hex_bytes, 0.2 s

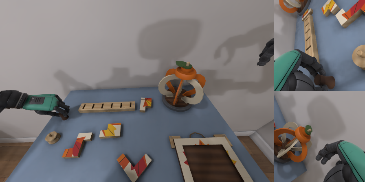R 338 135 210, 7 94 32, -56 -23 80, 55, tips 15 11 124, 23 82 125, 6 81 126, -10 40 66, -21 39 60. L -377 378 273, -2 97 24, -98 4 -22, 16, tips 15 -32 124, 24 -63 126, 6 -62 125, -10 -40 63, -21 -39 57. Base. Head 12 28. Camera 411, -4 67 74, 100 5 0

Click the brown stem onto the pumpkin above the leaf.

8008008008008008006C18008008008008008008008008008008008008008008007F07DC7A1800800800FDC8008008007FD8087F48008008008008017F48038007F4800800800800800
